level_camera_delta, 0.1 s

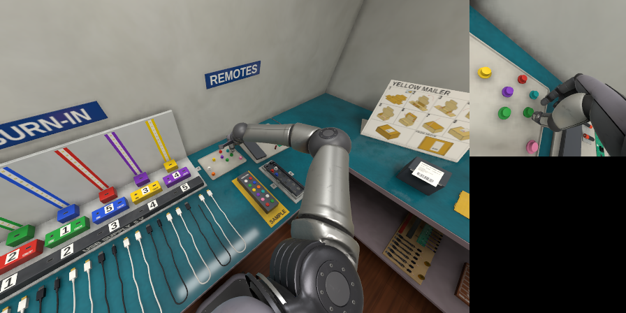R -17 541 555, 0 100 0, -32 0 95, 7, tips 13 26 104, 13 53 106, 5 37 62, -8 34 55. Base. Head -36 47. Camera 591, 0 73 68, 100 0 0

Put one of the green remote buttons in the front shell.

R500504500500500500501t500498500i500501500m500500500r500500499 B500500500
